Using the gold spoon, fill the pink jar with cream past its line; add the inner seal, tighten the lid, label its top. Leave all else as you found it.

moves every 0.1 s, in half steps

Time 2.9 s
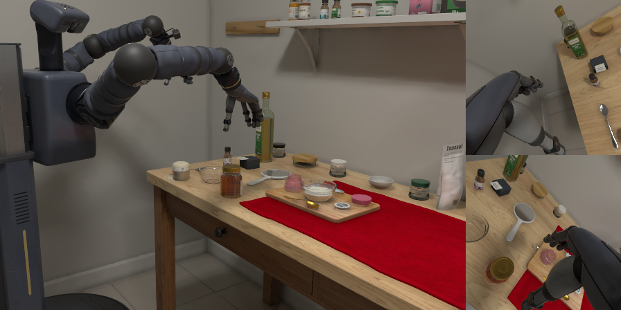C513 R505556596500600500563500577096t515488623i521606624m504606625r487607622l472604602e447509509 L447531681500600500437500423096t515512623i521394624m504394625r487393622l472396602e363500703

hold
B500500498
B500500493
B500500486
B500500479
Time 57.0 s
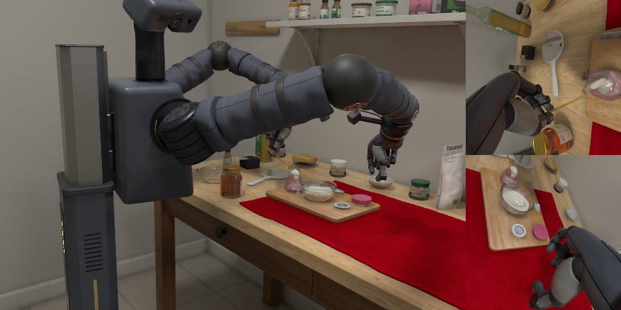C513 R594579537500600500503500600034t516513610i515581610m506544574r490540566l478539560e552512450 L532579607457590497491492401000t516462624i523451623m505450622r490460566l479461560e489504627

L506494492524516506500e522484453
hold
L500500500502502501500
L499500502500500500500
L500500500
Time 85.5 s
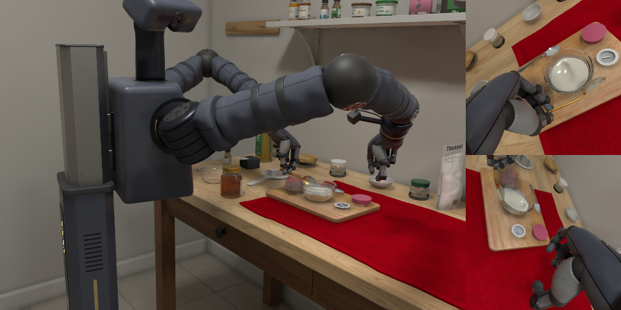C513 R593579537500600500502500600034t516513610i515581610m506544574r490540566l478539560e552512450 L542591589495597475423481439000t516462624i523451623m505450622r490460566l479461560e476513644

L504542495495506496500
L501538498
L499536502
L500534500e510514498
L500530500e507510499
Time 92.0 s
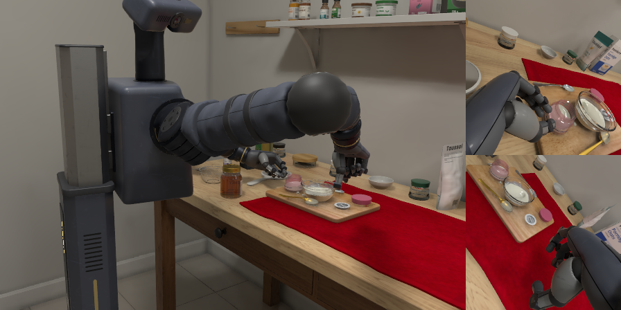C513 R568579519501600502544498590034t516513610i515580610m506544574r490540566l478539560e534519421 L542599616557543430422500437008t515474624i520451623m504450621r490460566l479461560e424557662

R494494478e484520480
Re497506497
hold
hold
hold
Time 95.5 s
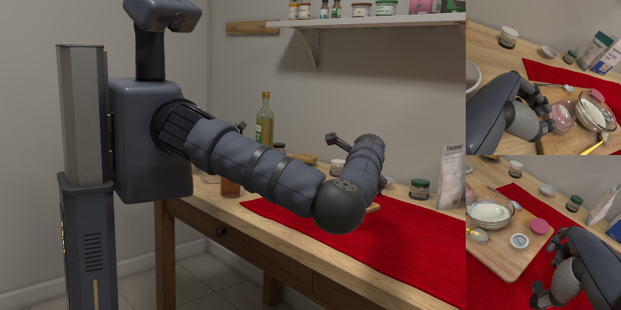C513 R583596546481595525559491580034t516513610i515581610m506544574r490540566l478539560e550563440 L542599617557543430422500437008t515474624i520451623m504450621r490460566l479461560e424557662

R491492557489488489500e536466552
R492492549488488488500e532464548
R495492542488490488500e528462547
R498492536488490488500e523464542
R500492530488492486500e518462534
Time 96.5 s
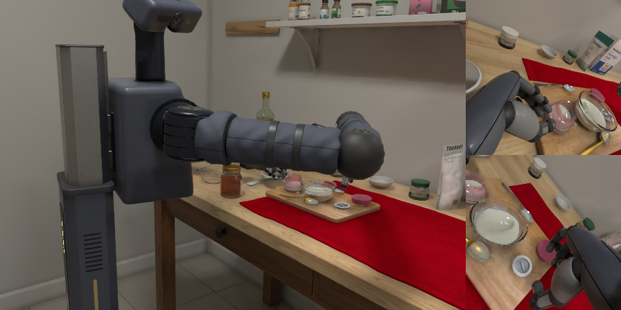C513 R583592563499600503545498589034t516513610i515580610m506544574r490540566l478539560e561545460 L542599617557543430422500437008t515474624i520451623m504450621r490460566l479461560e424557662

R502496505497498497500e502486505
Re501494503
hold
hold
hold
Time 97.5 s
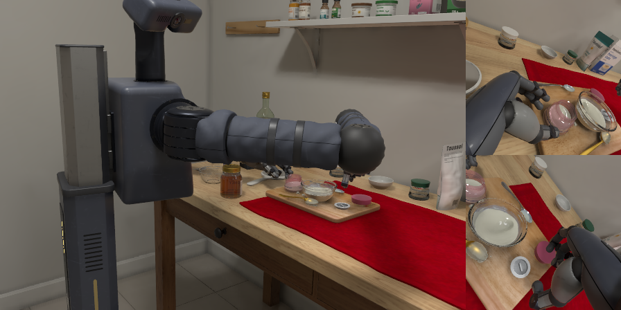C513 R583592564500600501544499590034t516513610i515581610m506544574r490540566l478539560e561543462 L542599617557543430422500437041t515487626i522427629m504435627r490460566l479461560e424557662

Lt500520496i501476495m502471498
Lm502484497
hold
hold
hold
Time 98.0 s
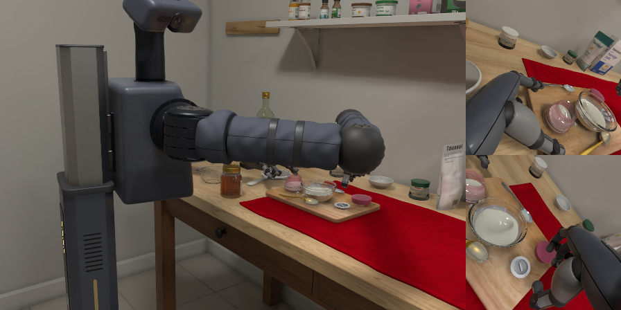C513 R583592564500600501544499590034t516513610i515581610m506544574r490540566l478539560e561543462 L542599617557543430422500437096t515512623i523398625m507394626r490460566l479461560e424557662

hold
hold
hold
hold
hold
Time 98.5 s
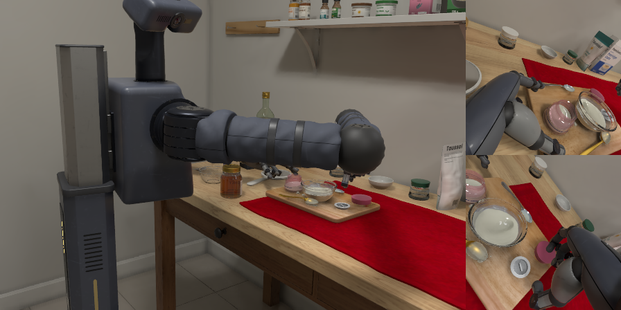C513 R583592564500600501544499590034t516513610i515581610m506544574r490540566l478539560e561543462 L542599617557543430422500437096t515512623i523398625m507394626r490460566l479461560e424557662

hold
hold
hold
hold
hold
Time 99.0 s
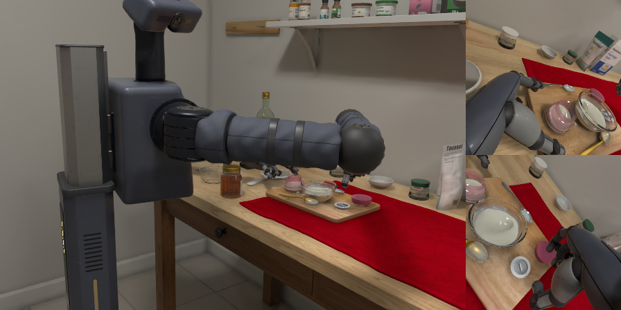C513 R583592564500600501544499590034t516513610i515581610m506544574r490540566l478539560e561543462 L542599617557543430422500437096t515512623i523397625m507394626r490460566l479461560e424557662

hold
hold
hold
hold
hold
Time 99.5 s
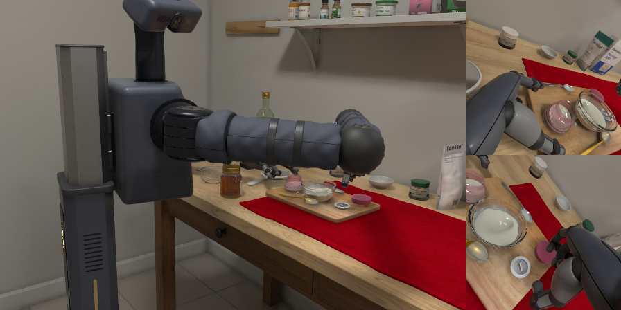C513 R583592564500600501544499590034t516513610i515581610m506544574r490540566l478539560e561543462 L542599617557543430422500437096t515512623i523397625m507394626r490460566l479461560e424557662

hold
hold
hold
hold
hold
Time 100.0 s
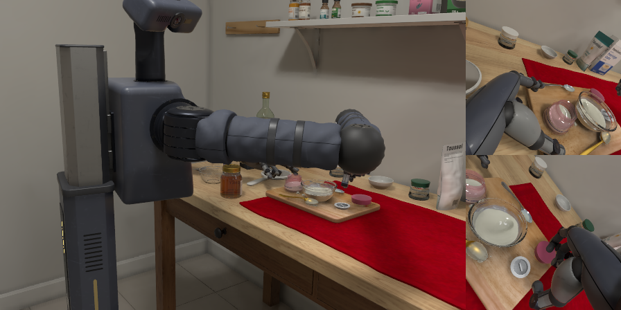C513 R583592564500600501544499590034t516513610i515581610m506544574r490540566l478539560e561543462 L542599617557543430422500437096t515512623i523397625m507394626r490460566l479461560e424557662

hold
hold
hold
hold
hold
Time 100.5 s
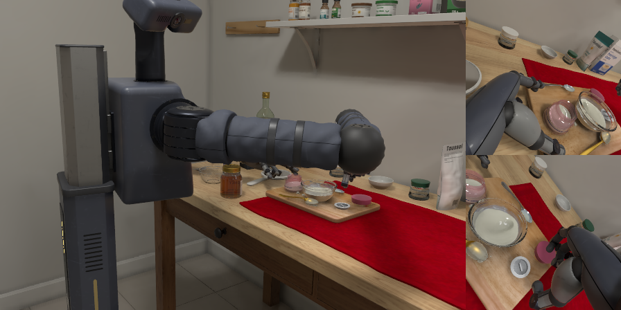C513 R583592564500600501544499590034t516513610i515581610m506544574r490540566l478539560e561543462 L542599617557543430422500437096t515512623i523397625m507394626r490460566l479461560e424557662

hold
hold
hold
hold
hold
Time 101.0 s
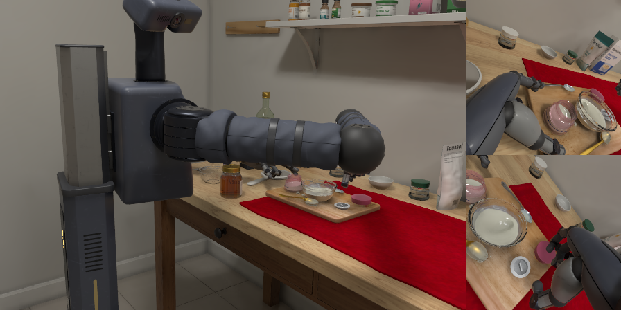C513 R583592564500600501544499590034t516513610i515581610m506544574r490540566l478539560e561543462 L542599617557543430422500437096t515512623i523397625m507394626r490460566l479461560e424557662

hold
hold
hold
hold
hold
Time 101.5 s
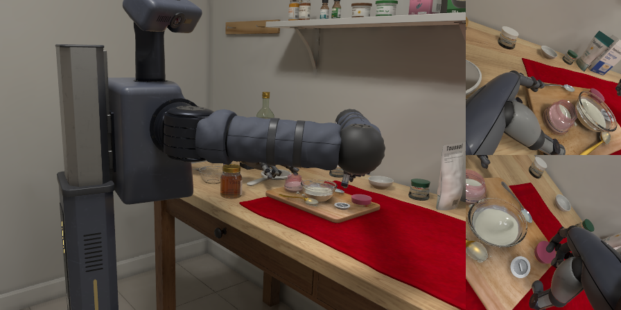C513 R583592564500600501544499590034t516513610i515581610m506544574r490540566l478539560e561543462 L542599617557543430422500437096t515512623i523396625m507394626r490460566l479461560e424557662

hold
hold
hold
hold
hold
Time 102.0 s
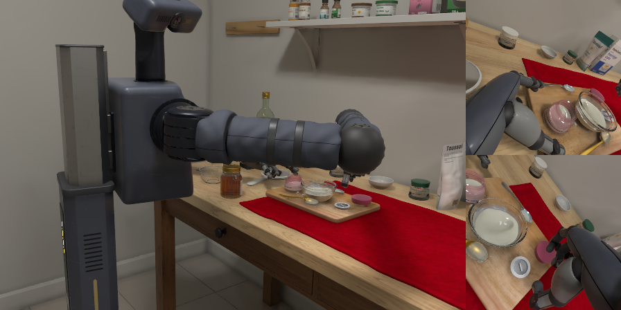C513 R583592564500600501544499590034t516513610i515581610m506544574r490540566l478539560e561543462 L542599617557543430422500437096t515512623i523396625m507394626r490460566l479461560e424557662

hold
hold
hold
R497512503 L505502493t500489502i500508501m500508500
R495524507 L510506487i500512501m500511500
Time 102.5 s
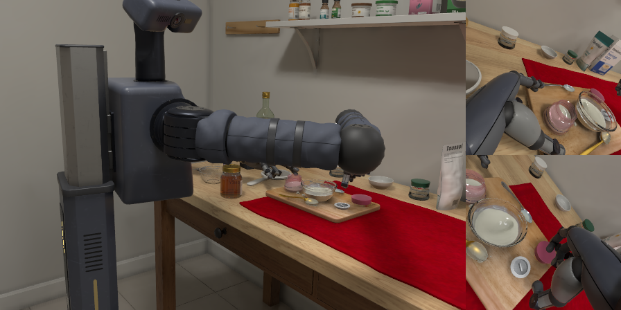C513 R583593564500600501544499590034t516513610i515581610m506544574r490540566l478539560e561544462 L542599616557543430422500437096t515510623i523398626m507396626r490460566l479461560e425557662

R492536509501500498500 L514510482m500511500e513526495
R492542509 L515512480t500495500i501504498m500504500e514532493
R492544508 L515514480t500496500i501498499m500504500e518526494
R495538507 L517512481t500499500m499500500e521518496
R496532505 L517510481t500492501i500503501m500505500r500500499l500499499e521516496
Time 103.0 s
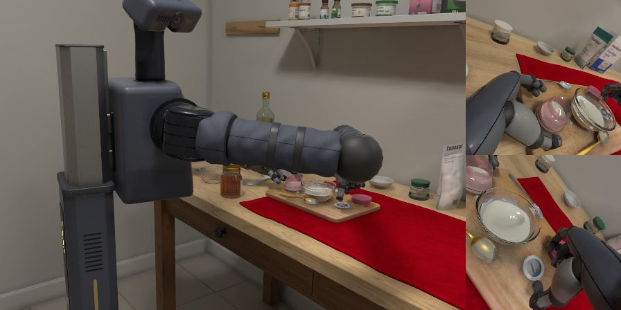C513 R581602566501600502544498590034t516513610i515581610m506544574r490540566l478539560e562549464 L546602612557543430422500437077t515499624i524407626m507406626r490460566l479461560e429563661

R499526502 L515512480t500499500i500502500m500502500r499500500e521514496
R500522500 L512510481t500492500i499502500m500504500r500500499e519514495
R500520500 L511508485t501483499i499506500m500508499r500500497l500500498e515512495
R500518500 L506504492t500499500i500499500m500501500r500500501l500500501e510508498
R500514500 L503502497t500508499m500497500e504502500
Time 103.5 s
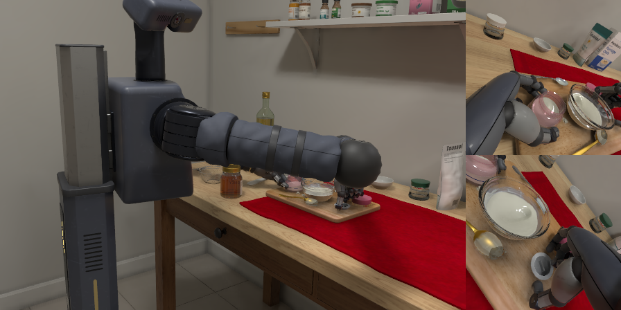C513 R581609567501600502544498590034t516513610i515581610m506544574r490540566l478539560e561551464 L549605607557543430422500437059t515487625i523412626m506413625r490460564l479460558e434567660

R498508499 L501500498t499513499i501497499m500495500e502498501
Lt500507499i500499499l500500501
R500504500 L500500500498500499500t500502500m500499500
hold
hold
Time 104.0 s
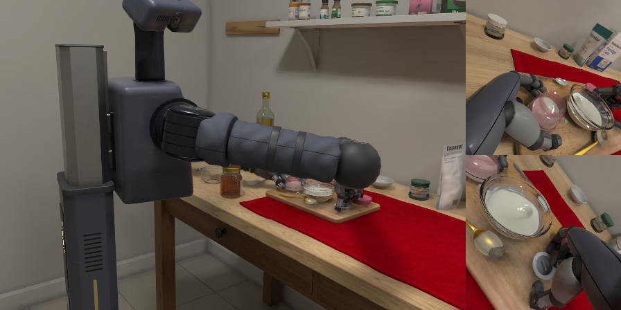C513 R581610567501600502544498590034t515513610i515581610m506544574r490540566l478539560e561552465 L549605607557543430423500437074t515498624i524409625m506408625r490460566l479461560e434567660

L503502499
Rt500500499i500499499 Lt500498500i500502500m500501500
Rt501505497i501495497 Lt500494500i500506500m500505500
hold
Rt502505498i501496498 Lt500494500i500506500m500505500
